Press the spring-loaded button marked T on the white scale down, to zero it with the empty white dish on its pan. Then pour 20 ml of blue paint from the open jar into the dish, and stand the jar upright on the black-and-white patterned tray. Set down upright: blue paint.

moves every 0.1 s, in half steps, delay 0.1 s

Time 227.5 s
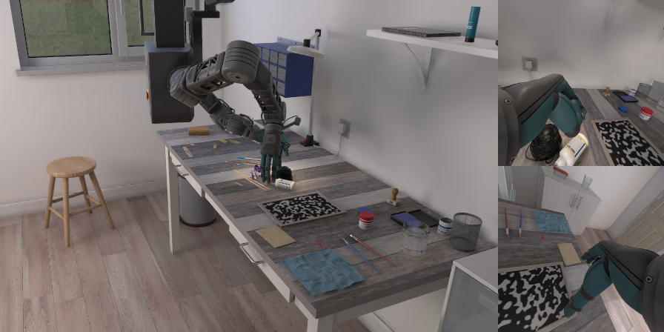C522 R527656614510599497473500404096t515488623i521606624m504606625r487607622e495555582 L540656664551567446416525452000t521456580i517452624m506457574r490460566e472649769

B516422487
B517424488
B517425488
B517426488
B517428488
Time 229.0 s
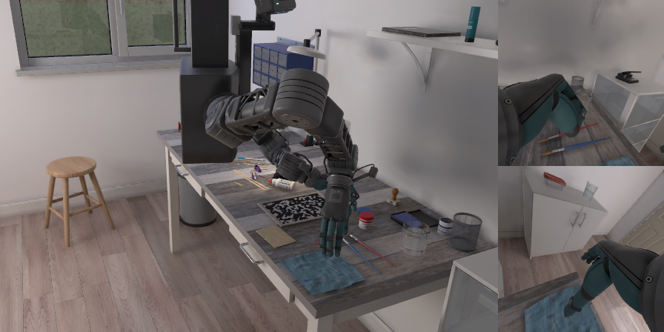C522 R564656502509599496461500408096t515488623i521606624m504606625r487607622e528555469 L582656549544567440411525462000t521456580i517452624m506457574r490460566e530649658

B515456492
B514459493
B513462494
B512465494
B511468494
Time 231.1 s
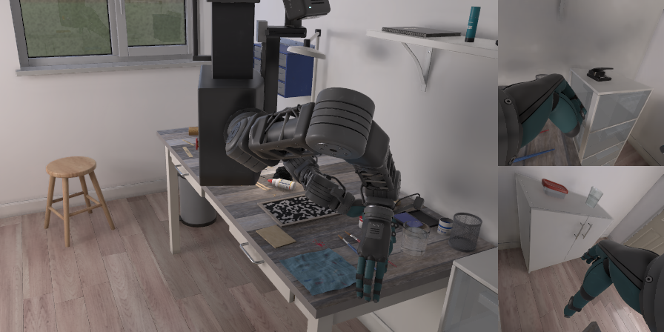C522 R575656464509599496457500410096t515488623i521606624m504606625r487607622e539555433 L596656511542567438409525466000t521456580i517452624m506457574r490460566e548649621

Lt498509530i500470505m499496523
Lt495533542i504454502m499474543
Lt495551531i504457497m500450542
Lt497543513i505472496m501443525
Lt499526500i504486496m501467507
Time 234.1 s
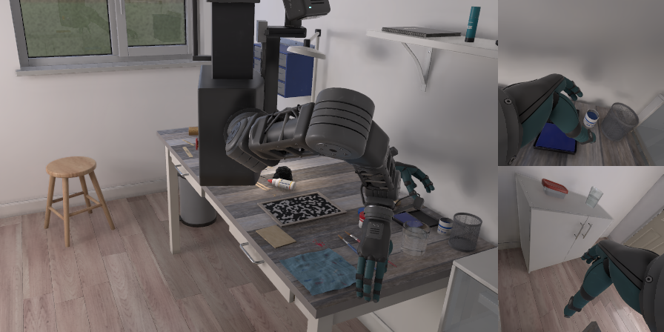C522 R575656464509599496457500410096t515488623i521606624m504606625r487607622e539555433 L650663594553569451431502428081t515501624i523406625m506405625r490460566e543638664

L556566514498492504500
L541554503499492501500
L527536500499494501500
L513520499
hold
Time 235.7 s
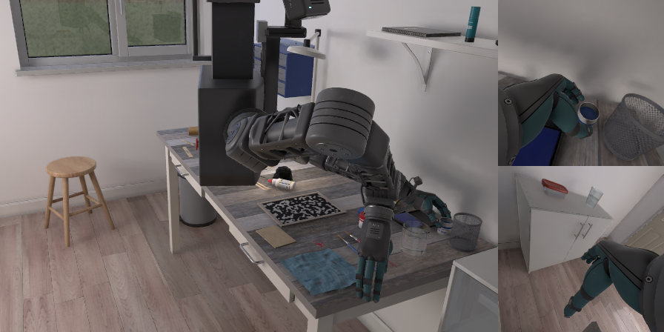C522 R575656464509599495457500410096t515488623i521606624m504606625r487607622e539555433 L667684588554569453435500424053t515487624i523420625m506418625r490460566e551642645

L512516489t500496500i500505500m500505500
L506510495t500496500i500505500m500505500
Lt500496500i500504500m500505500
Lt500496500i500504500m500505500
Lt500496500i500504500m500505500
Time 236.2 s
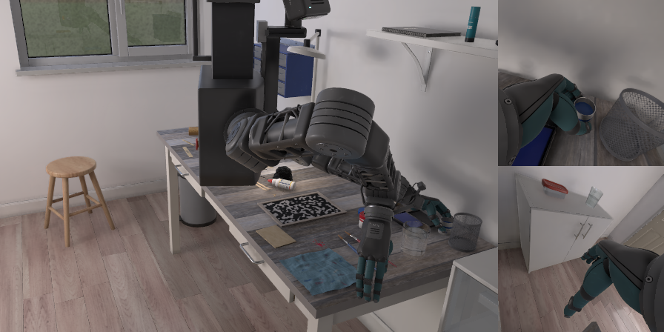C522 R575656464509599496457500410096t515488623i521606624m504606625r487607622e539555433 L668687587555569453435500424041t515482624i523427625m506426626r490460566e552642643

Lt500501500i500499500m500505500
Lt500495500i500501500m500502499
Lt501489498i500504499m500503498r500500497
Lt501483497i500507499m500505498
Lt501486497m500506498r500500497
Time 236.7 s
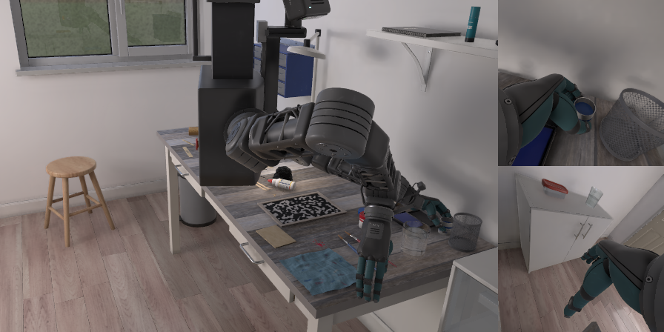C522 R575656464509599496457500410096t515488623i521606624m504606625r487607622e539555433 L668687587555569453435500424038t515481624i524428625m506427625r490460564e552642643

Lt500486498i499508499m500508498r500500497
hold
L500496500r500500497
L500482500
L500464500t501485497i499506498r500499497
L500442500
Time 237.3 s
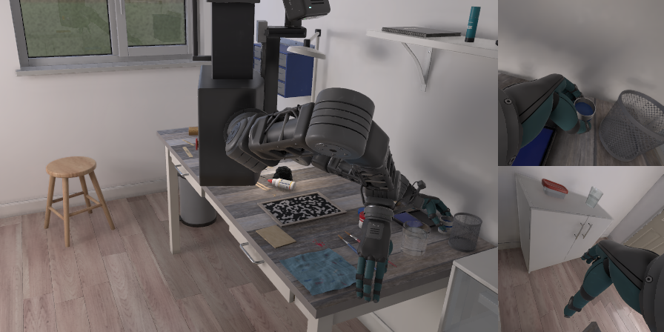C522 R575656464509600496457500410096t515488623i521606624m504606625r487607622e539555433 L668684587555569453435500424037t515481624i524429625m506428625r490460559e552642643

L493426498e506480524
L478416496r500499498e501480534
L456416494e493488539
L431432490e478500542
L409448486e470508541
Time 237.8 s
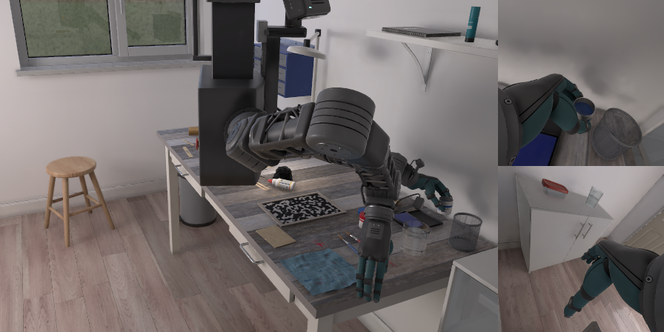C522 R575656464509599496457500410096t515488623i521606624m504606625r487607622e539555433 L662665586555569453435500424037t515481624i523429625m506427625r490458556e552638650

L395468483e463514540
L389480483e460518537
L389484483e460518531
L392484483e464516525
L404486485e468514518
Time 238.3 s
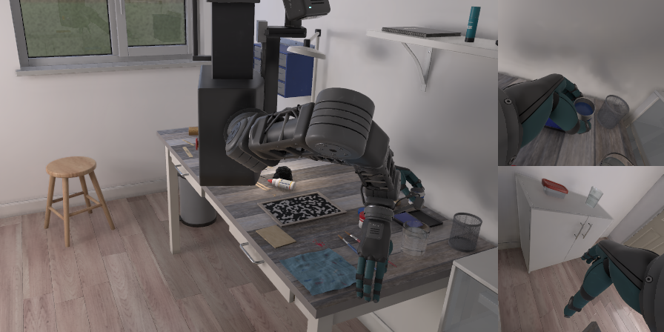C522 R575656464509600496457500410096t515488623i521606624m504606625r487607622e539555433 L632657582555569453435500424037t515481624i523429625m506427625r490458556e542642661

L420490487e474512513
L442494491e483508508
L461496493
L480498496
L493500498
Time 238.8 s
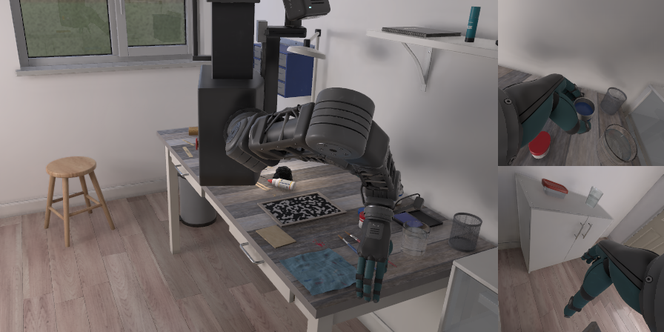C522 R575656464509600496457500410096t515488623i521606624m504606625r487607622e539555433 L618655580554569453435500424037t515481624i523429625m506427625r490458556e538644663

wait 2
B500501500
B499504501
B497508502
B495512502
B494516503
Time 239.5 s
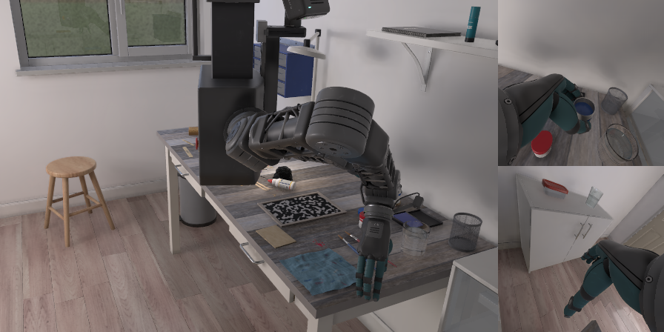C522 R575656466509599496457500410096t515488623i521606624m504606625r487607622e538555436 L617655582555570453435500424037t515481624i523429625m506427625r490458556e536644666

B492520504
B491525505
B490529506
B488533506
B486536507
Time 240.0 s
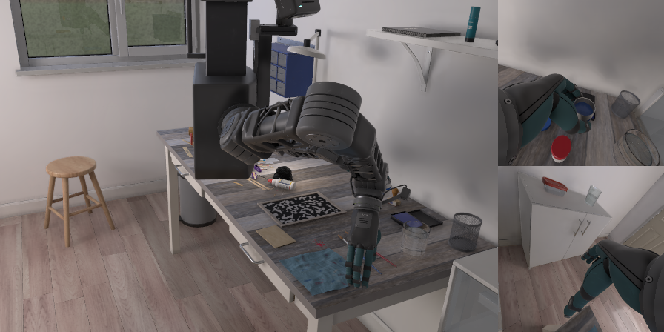C522 R571656479509599496459500409096t515488623i521606624m504606625r487607622e534555450 L611655596555570454436500423037t515481624i523429625m506427625r490458556e528644679

Lt502485497i500506499r500499500 B486540508
B485544509
B484548509
B483551510
B482554510
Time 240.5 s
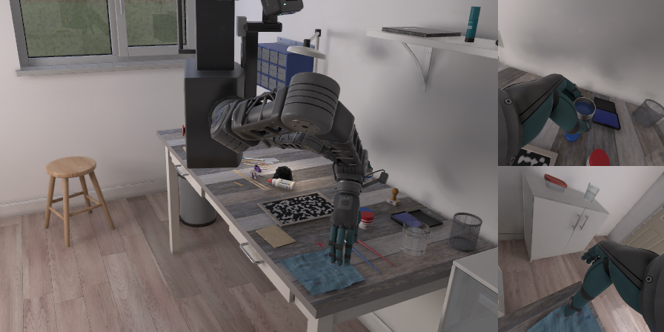C522 R564656503509600496462500408096t515488623i521606624m504606625r487607622e528555474 L601655621557570456438500421037t516480624i524429625m506427625r490457556e514644703

B481557511
B481560511
B481563512
B481566513
B481568513
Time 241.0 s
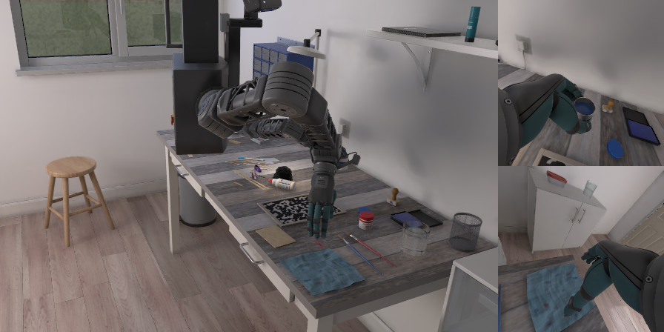C522 R554656536509600496465500406096t515488623i521606624m504606625r487607622e519555506 L586655655558570458442500419037t516480624i524429625m506427625r490457556e496644734

B481570513
B481572514
B481574514
B482575514
B482576514
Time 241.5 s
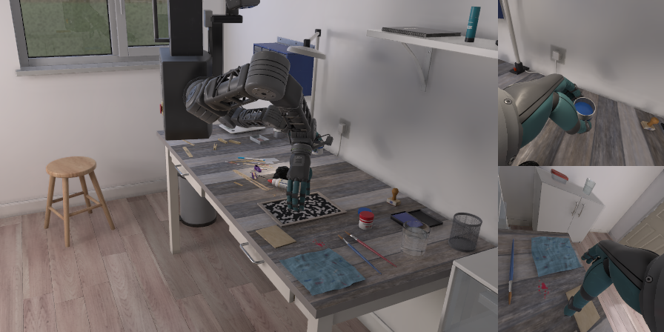C522 R543656572509600497470500405096t515488623i521606624m504606625r487607622e511555536 L570655692560570461445500416037t516480624i524429625m506427625r490457556e479644764

B483577515
B484578515
B484578515
B485578514
B487578514
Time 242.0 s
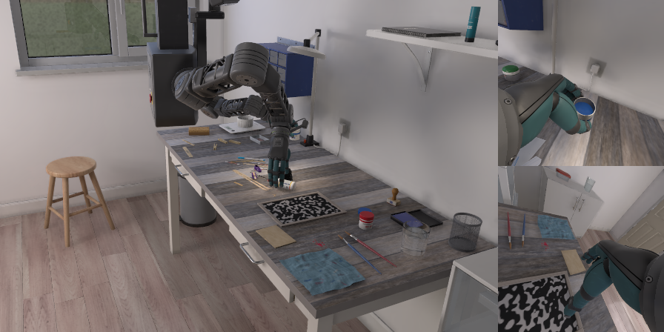C522 R529656618510599497475500403096t515488623i521606624m504606625r487607622e498555585 L548655740562570464450500413037t516480624i524429625m506427625r490457556e451644810

B487578514
B487577515
B489576514
B491575514
B491573513
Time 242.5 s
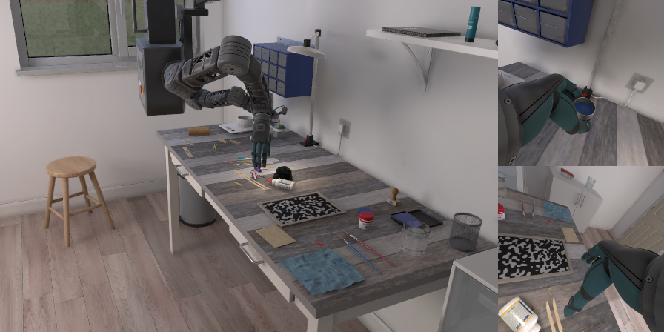C522 R515656660510600498480500402096t515488623i521606624m504606625r487607622e486555625 L529656782564570467455500411037t516480624i524429625m506427625r490457556e429644848

B491571513
B493569513
B494567513
B494564512
B495561511
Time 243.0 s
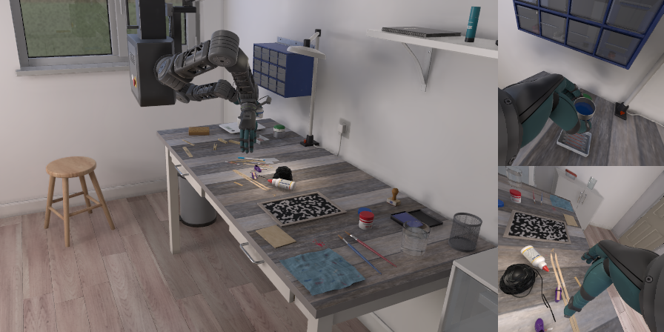C522 R504656698510599498485500401096t515488623i521606624m504606625r487607622e476555661 L511655821566570471459500409037t516480624i524429625m506427625r490457556e408644881

B496558510
B497555510
B497552510
B498549509
B499545508
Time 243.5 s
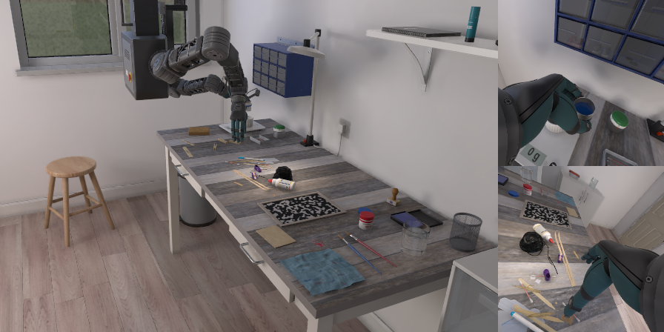C522 R493656728510599499488500401096t515488623i521606624m504606625r487607622e468555690 L497655851567570473462500407037t516480624i524429625m506427625r490457556e392644907

B499541508
B498536507
B499532506
B500528505
B500524505
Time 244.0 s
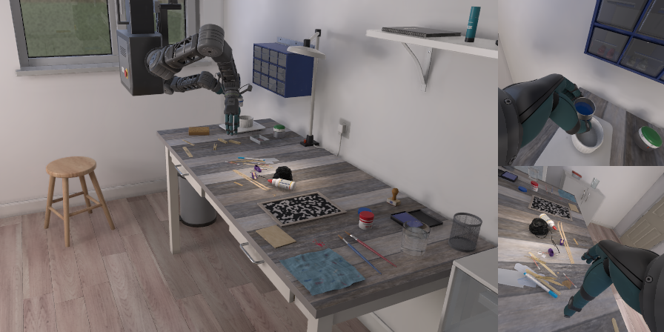C522 R486656749510600499491500400096t515488623i521606624m504606625r487607622e463555709 L486656872567570475465500406037t516480624i524429625m506427625r490457556e382644923

B500520504
B500515503
B500511502
B500506501
hold
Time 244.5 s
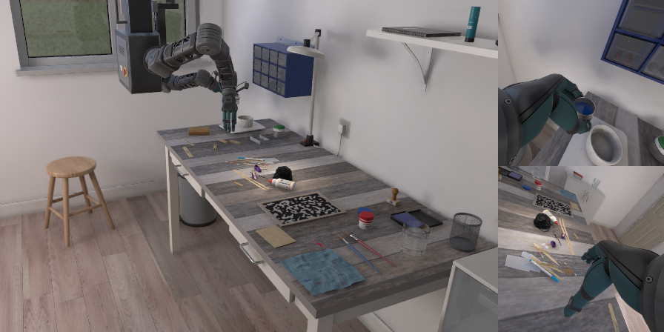C522 R484656758510599499492500400096t515488623i521606624m504606625r487607622e461555716 L483655881567570475466500406037t516480624i524429625m506427625r490457556e378644930

hold
L504502496501506501500
L509504498503512503500
L514508498507520505500
L519510494510526507500
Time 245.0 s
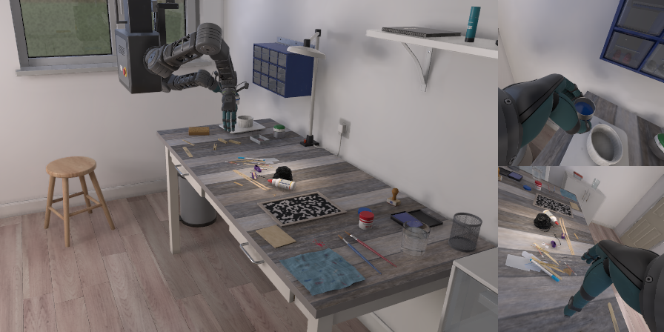C522 R484656758510599499492500400096t515488623i521606624m504606625r487607622e461555716 L483656880565571473461501408037t516480624i524429625m506427625r490457556e378643931

L523510490511530509500
L524512491511532509500
L524512491511534509500
L524512491511534509500e516474515
L526512487512532510500e522472512
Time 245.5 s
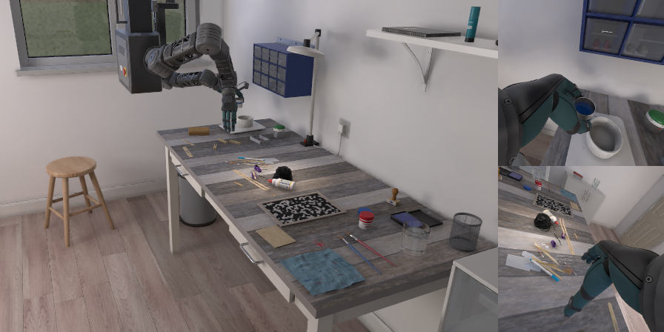C522 R484656758510599499492500400096t515488623i521606624m504606625r487607622e461555716 L489660878550579464437505423037t516480624i524429625m506427625r490457556e381638935

L526514484514530512500t500485497i499506499m500506499e528474507
L525514480516528512500
L524514478522524512500
L518512475526516514500i499508499m500509498
L514512474530508515500
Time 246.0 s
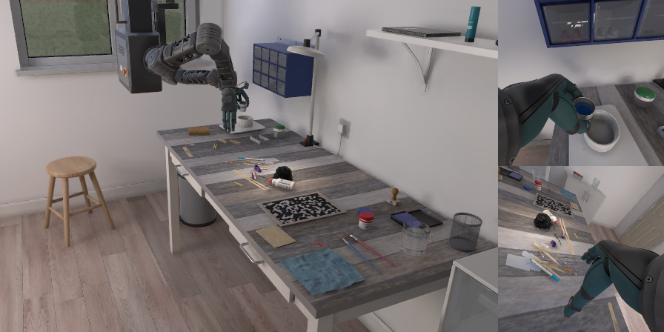C522 R484656758510599499492500400096t515488623i521606624m504606625r487607622e461555716 L494663874534587465420508440037t515480624i524428625m506427626r490457556e388633935

L510508475532502514500
L508504479532500511500
L505502487531500510500
L505500493528500510500e539482478
L503498494526500511500e538480479
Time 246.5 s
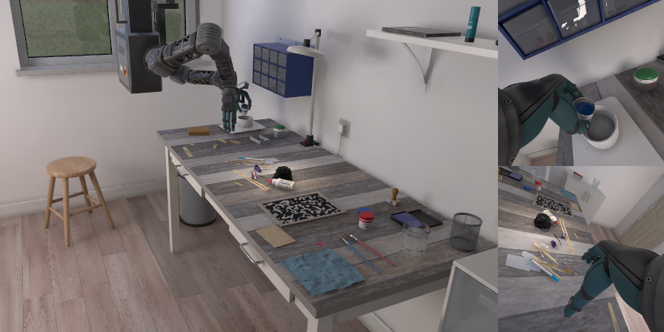C522 R484656758510599499492500400096t515488623i521606624m504606625r487607622e461555716 L496666869523597490417514446037t515480624i524429625m507427626r490457556e400631927

L502498493526500511500
L502498493528500510500
L500500494528500510500
L502502496526500511500
L503502494526500511500
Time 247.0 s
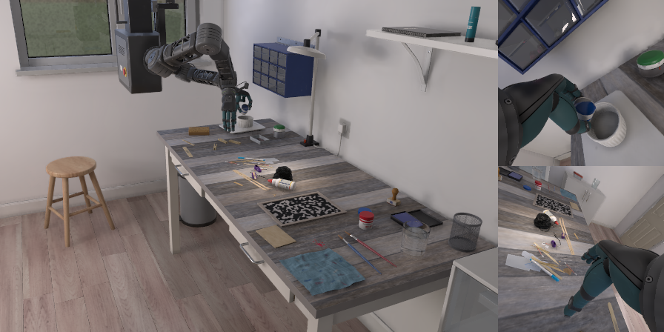C522 R484656758510599499492500400096t515488623i521606624m504606625r487607622e461555716 L496666869513598516415520451037t515480624i524429625m507427626r490457556e411626919

L503502492526500511500
L503502492525500510500
L503502494520500506500
L500500497514500503500e515490484
L499500499508500503500
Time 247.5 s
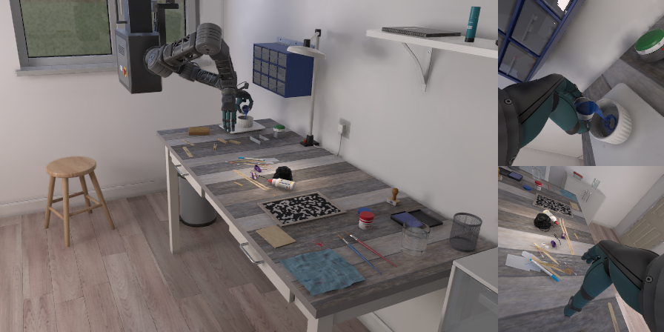C522 R484656758510599499492500400096t515488623i521606624m504606625r487607622e461555716 L497666868506593535414523455037t515480624i524429625m507427626r490457556e416624913

L500500500
hold
hold
hold
hold
